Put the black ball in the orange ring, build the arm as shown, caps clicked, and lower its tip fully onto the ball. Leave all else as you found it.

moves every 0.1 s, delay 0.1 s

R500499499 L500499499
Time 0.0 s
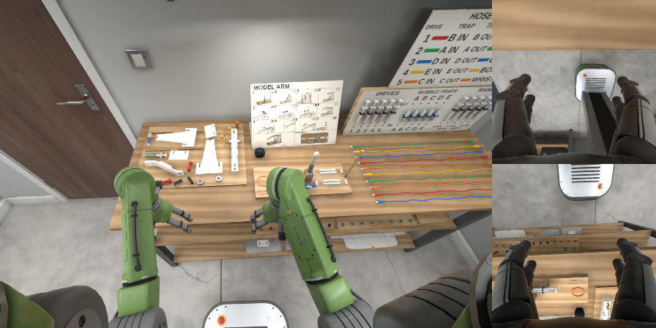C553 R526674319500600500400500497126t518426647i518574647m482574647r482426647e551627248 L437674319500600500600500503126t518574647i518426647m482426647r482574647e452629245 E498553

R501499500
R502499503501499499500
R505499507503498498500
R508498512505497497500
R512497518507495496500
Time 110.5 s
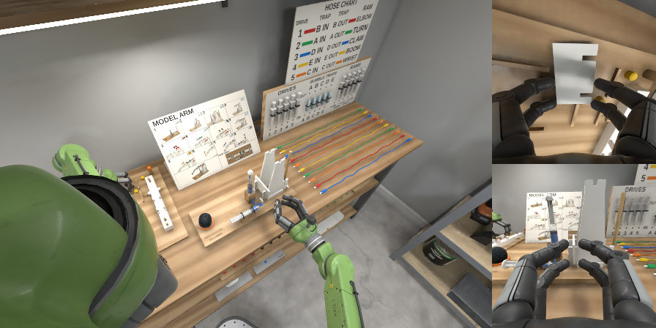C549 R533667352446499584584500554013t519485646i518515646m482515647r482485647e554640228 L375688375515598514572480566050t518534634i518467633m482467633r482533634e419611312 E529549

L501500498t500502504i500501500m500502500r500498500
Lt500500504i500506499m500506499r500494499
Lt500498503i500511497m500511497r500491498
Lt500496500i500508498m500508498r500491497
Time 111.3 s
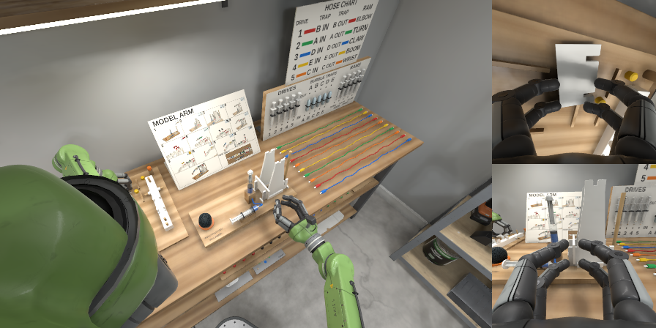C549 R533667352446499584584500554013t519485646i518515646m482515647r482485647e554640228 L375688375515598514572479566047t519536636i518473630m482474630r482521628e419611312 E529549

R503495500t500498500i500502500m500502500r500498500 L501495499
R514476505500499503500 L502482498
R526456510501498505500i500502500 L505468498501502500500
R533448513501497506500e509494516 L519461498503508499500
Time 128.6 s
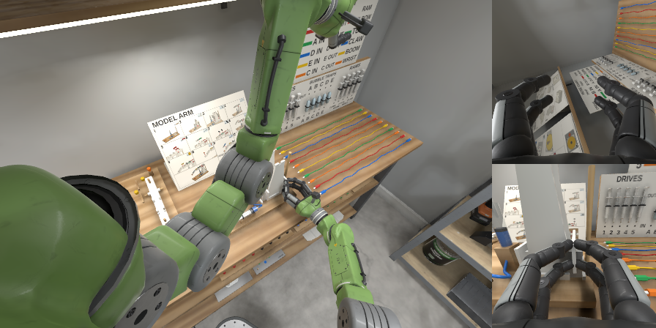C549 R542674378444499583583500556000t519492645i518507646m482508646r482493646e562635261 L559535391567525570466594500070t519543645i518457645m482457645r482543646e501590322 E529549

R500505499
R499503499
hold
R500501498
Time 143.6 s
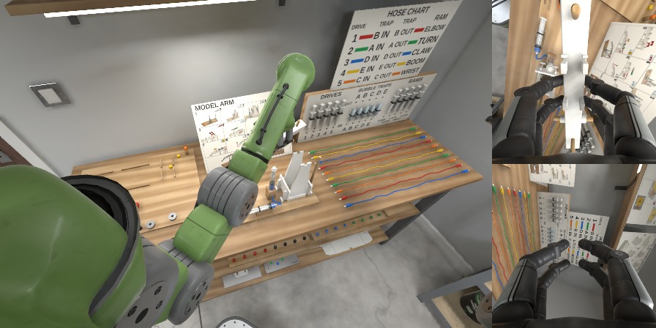C549 R636568348474534590478407529013t519485647i518515646m482515646r482485647e608600259 L525621381490598518447479582023t519519645i518480645m482480646r482519645e494595311 E529549

L516519485498517499500
L505508494499507499500
L500502498
hold
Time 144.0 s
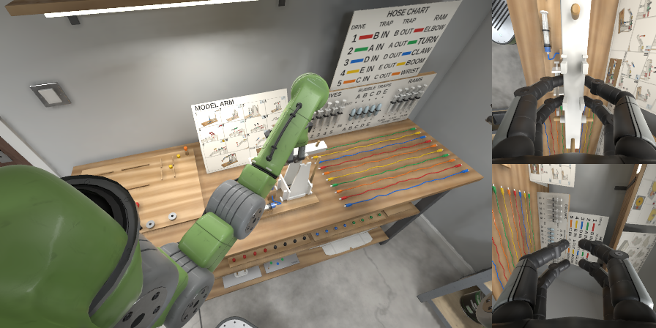C549 R636568348473534590478407529013t519485647i518515646m482515646r482485647e608600259 L534629376495598517471482594023t519519645i518480645m482480646r482519645e496602309 E529549

hold
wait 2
Le496476495
hold
L497499500
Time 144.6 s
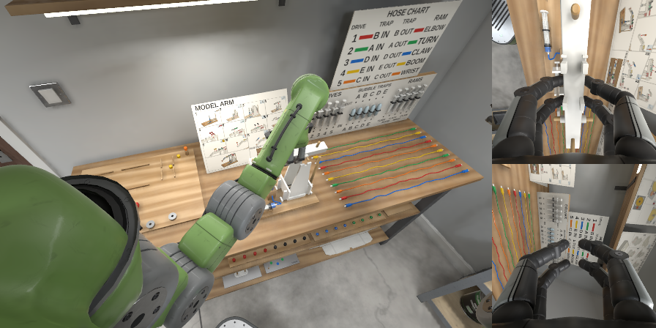C549 R636568348473534590478407529013t519485647i518515646m482515646r482485647e608600259 L534630375495598517471482594023t519519645i518480645m482480646r482519645e496602309 E529549

hold
hold
L498500499500501500500
hold
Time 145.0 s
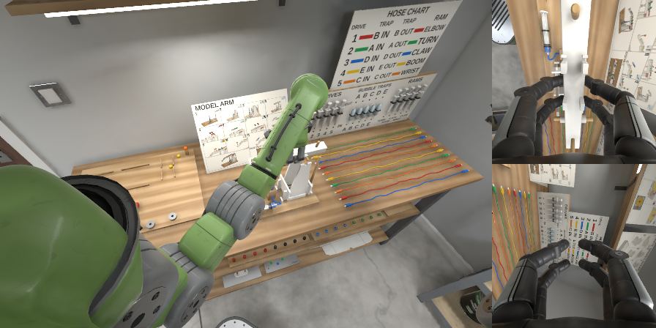C549 R637568348473534590478407529013t519485647i518515646m482515646r482485647e608600259 L534630376495598517471482594023t519519645i518480645m482480646r482519645e496602309 E529549

L498500499
L499502499
L498504500
L498505500
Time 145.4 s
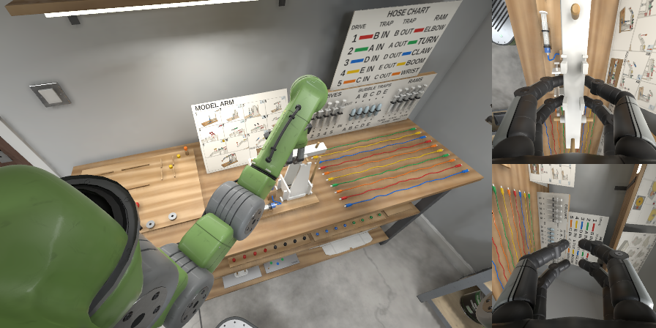C549 R636568348473534590478407529013t519485647i518515646m482515646r482485647e608600259 L534631376495598517472482594023t519519645i518480645m482480646r482519645e496602309 E529549

L498505500499500500500
L498505500
L498505500
L498505500e500502501
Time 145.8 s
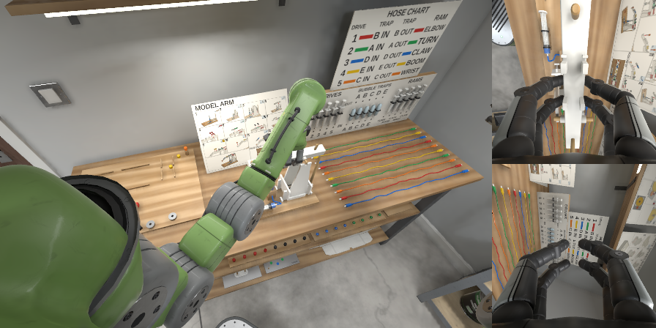C549 R636568348473534590478407529013t519485647i518515646m482515646r482485647e608600259 L534633376495599516472483595023t519519645i518480645m482480646r482519645e496604309 E529549

L498504500
L499503499
L502502498
L502500497
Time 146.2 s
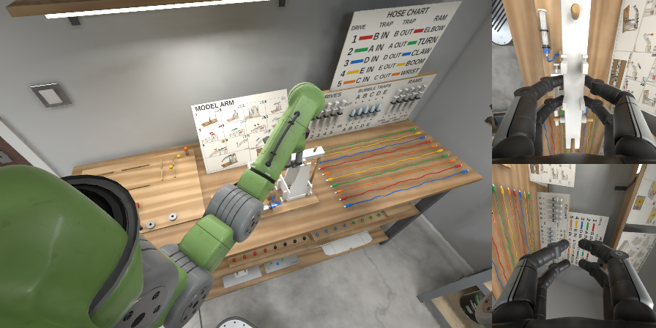C549 R637568348474534590478407529013t519485647i518515646m482515646r482485647e608600259 L534636376495599516472483595023t519519645i518480645m482480646r482519645e496605309 E529549

L499499495
L498499494
L498501496494500498500
L498502500488500497500
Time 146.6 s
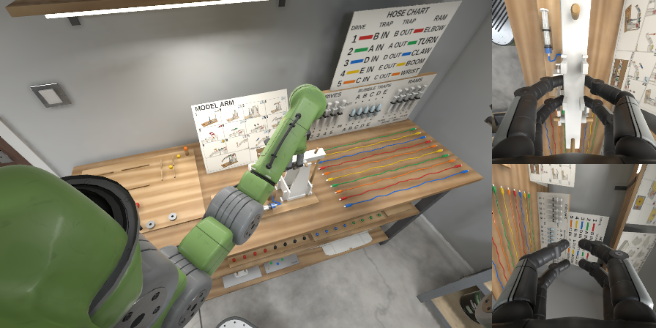C549 R636568348473534590478407529013t519485647i518515646m482515646r482485647e608600259 L535636374495599515472484595023t519519645i518480645m482480646r482519645e496606308 E529549

L498503503488500497500t499469484
L498504503492500497500
L497504503496500498500
L497502502
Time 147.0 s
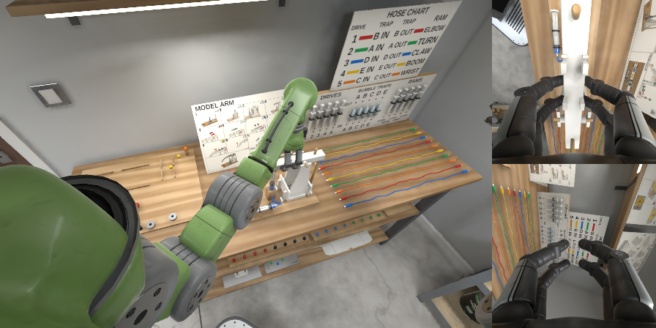C549 R637568348474534590478407529013t519485647i518515646m482515646r482485647e608600258 L534638375499600500471500596023t518519645i518480645m482480646r482519645e495600313 E529549

L498501500
hold
hold
hold
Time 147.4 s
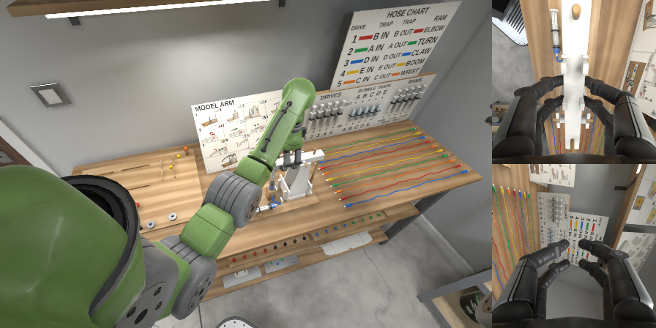C549 R636568348474534590478407529013t519485647i518515646m482515646r482485647e608600259 L534639376500600500472500596023t518519645i518480645m482480645r482519645e495600314 E529549

Lt500472486i500542475m500542474r500459475
Lt500487495i500521492m500522492r500479492
Lt500501500i500500501m500500501r500500501
Lt500501500i500499500m500499500r500501500
Lt500501500i500499500m500499500r500501500
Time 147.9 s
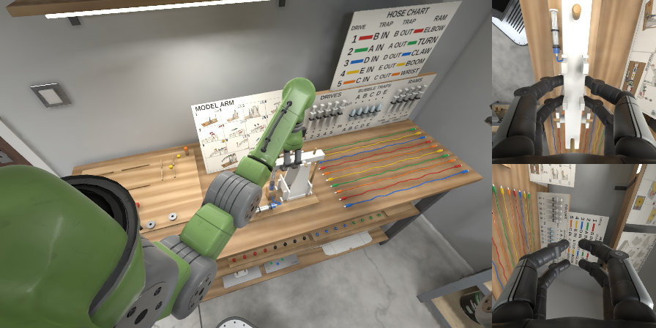C549 R637568348473534590478407529013t519485647i518515646m482515646r482485647e608600259 L534638376500600500472500596026t518521646i518479646m482479646r482521646e495600314 E529549

Lt500501499i500499499m500499499r500501499
Lt500503500i500497500m500497500r500503500
Lt500508500i500492500m500492500r500508500
Lt500507501
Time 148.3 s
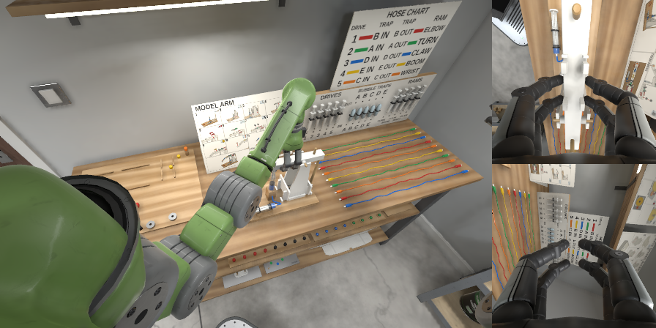C549 R637568348473534590478407529013t519485647i518515646m482515646r482485647e608600259 L534639376499600499472500596031t518524645i518476646m482476646r482523646e495600314 E529549

hold
Li500498501
hold
hold
L498480500t500497501i500504500m500503501r500497501
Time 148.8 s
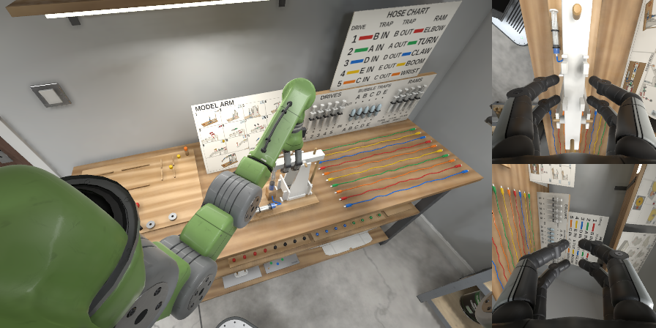C549 R636568348473534590478407529013t519485647i518515646m482515646r482485647e608600259 L534639376499600500472500596044t518530646i518470647m482470646r482530646e495600314 E529549

L495460501501497500500t500496501i500506500m500504501r500496501
L482453507505490501500t500496500m500505500r500496500
L466459512508483501500t500494500i500506500m500506500r500495500
L452475512507481500500m500506500r500495500
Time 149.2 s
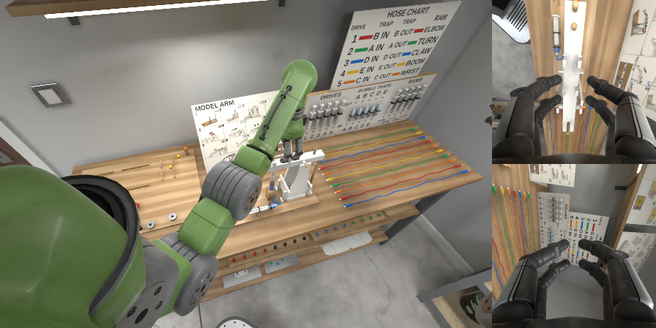C549 R636568348473534590478407529013t519485647i518515646m482515646r482485647e608600258 L531626377499600503465497594036t518526647i518474647m482473647r482527647e494591313 E529549

Re500500501 L442494510505483500500t500499500i500502500m500502500r500499500e472497490
L438507507504485499500t500492497i500512496m500512496r500488496e471506488
Re501500502 L438514504503486499500t500499500i500501500m500501500r500498500e473517491
L440519502501487499500
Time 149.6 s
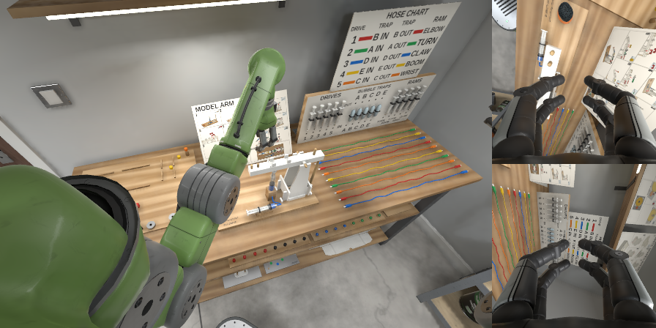C549 R636568348473534590478407529013t519485647i518515646m482515646r482485647e608601259 L508621382498599512442489581026t518521646i518480646m482479646r482522646e482590309 E529549

L442519501501488499500
L442522499501489500500
L442524497500489499500
L443525495499488499500
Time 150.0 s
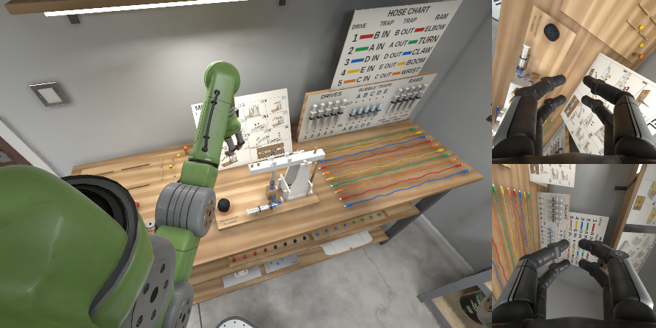C549 R637567348473534590478407529013t519485647i518515646m482515646r482485647e608599259 L483628383498599513428489568026t518521647i518479647m482479647r482521647e471597305 E529549

L443525494499487499500
L444526494500487499500
L445526492500487499500
L445527490499487499500
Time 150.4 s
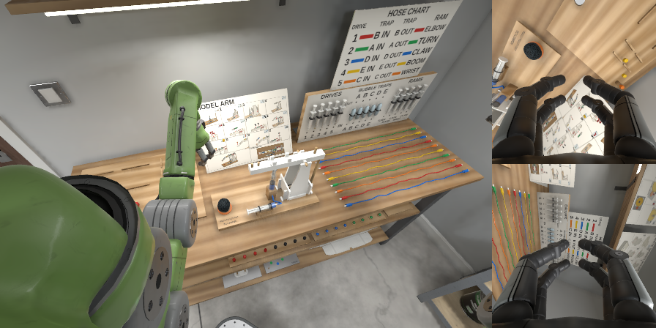C549 R637567348473534590478407529013t519485647i518515646m482515646r482485647e608599259 L458640381498599512416492554026t518521647i518479647m482479647r482521647e463605301 E529549

L446527489498486499500
L446527486498485499500
L447527484498485499500
L448528482498484499500
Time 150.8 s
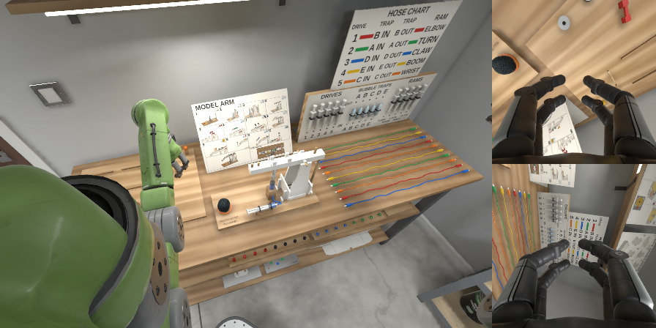C549 R637567348473534590478407529013t519485647i518515646m482515646r482485647e608599259 L434652376498600509406495535026t518521647i518479647m482479647r482521647e455610299 E529549

L448527480498482499500
L449527478497481499500
L451527476497481499500
L454525477497482500500
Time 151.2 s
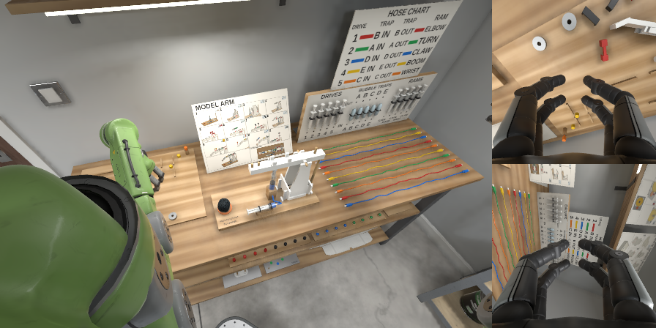C549 R637567348473534590478407529013t519485647i518515646m482515646r482485647e609599259 L412664368500600504400499510026t518521647i518479647m482479647r482521647e448614297 E529549

L461521479497484500500
L476512486498489500500
L490505494
L497501498500499501500
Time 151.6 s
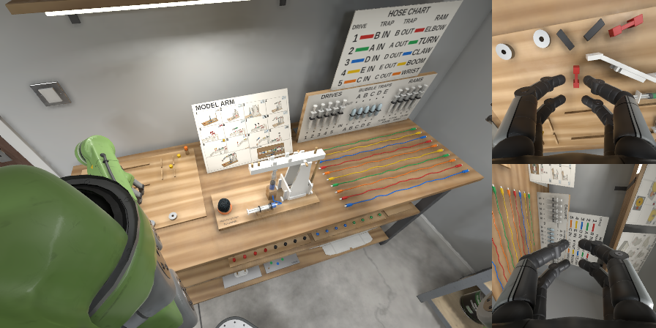C549 R637567348474534590478407529013t519485647i518515646m482515646r482485647e609599259 L396673359501600500401501487026t518521647i518479647m482479647r482521647e441616297 E529549

hold
hold
L500499499
hold
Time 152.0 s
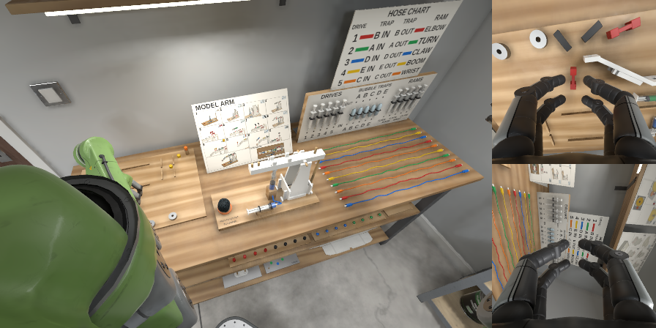C549 R637567348474534590478407529013t519485647i518515646m482515646r482485647e609599259 L395674359500600500401500486026t518521647i518479647m482479647r482521647e441616297 E529549

hold
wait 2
L502499499
hold
hold
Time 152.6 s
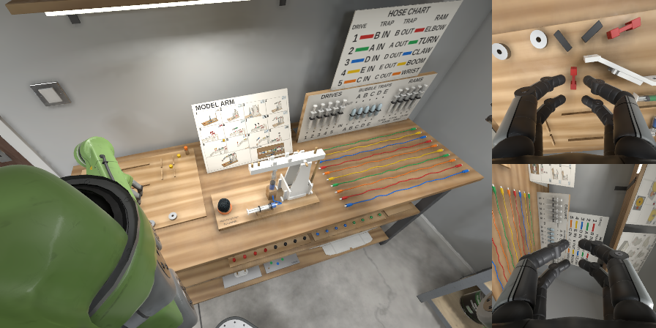C549 R637567348474534590478407529013t519485647i518515646m482515646r482485647e609599259 L395674359500600500401500486026t518521647i518479647m482479647r482521647e441616297 E529549

hold
L500511499500499500500
L501523499
L502526499
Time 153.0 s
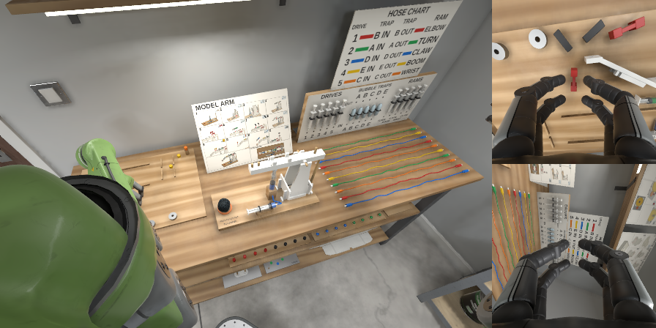C549 R637567348474534590478407529013t519485647i518515646m482515646r482485647e609599259 L395677359500600500401500485026t518521647i518479647m482479647r482521647e441617297 E529549

L501522499
L501513499
hold
L500500498
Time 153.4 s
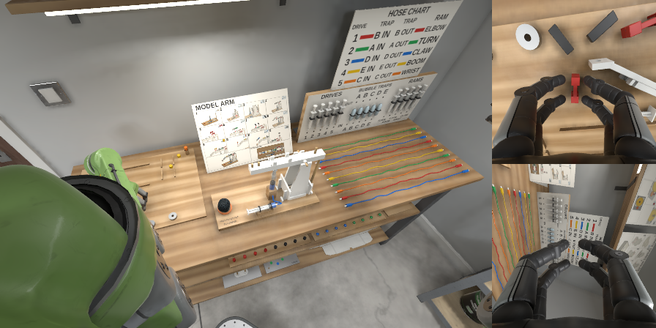C549 R637567348474534590478407529013t519485647i518515646m482515646r482485647e609599259 L396685359500600500401500485026t518521647i518479647m482479647r482521647e441620297 E529549

hold
Lt500497500i500503500m500503500r500497500
Lt500495500i500505500m500506500r500495500
Lt500495500i500505500r500495500
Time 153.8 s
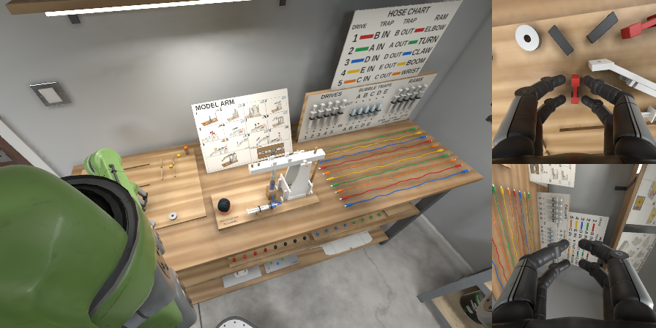C549 R637567348474534590478407529013t519485647i518515646m482515646r482485647e609599259 L396685359500600500401500485023t518520647i518480647m482480647r482520647e441621297 E529549

Lt500495500i500505500m500506500r500495500
Lt500495500i500505500m500506500r500495500
L500499499t500495500i500505500m500506500r500495500
Lt500494498i500509497m500509497r500491497
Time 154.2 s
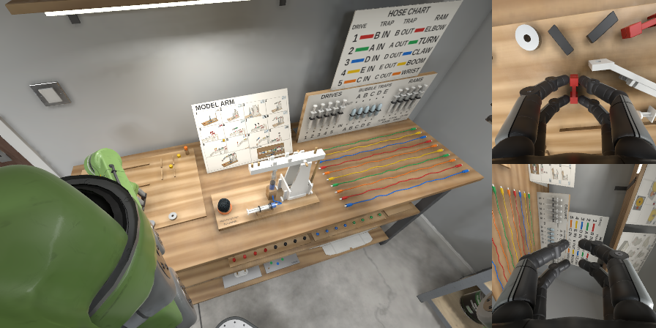C549 R637567348474534590478407529013t519485647i518515646m482515646r482485647e609599259 L396685359500600500401500485011t518513647i518486647m482487647r482514647e442621297 E529549

Lt500482491i500527486m500526486r500474486
Lt500472483i500539474m500539473r500461474
Lt500476486i500534478m500534478r500466479
Lt500478487i500533480m500532480r500468481
hold
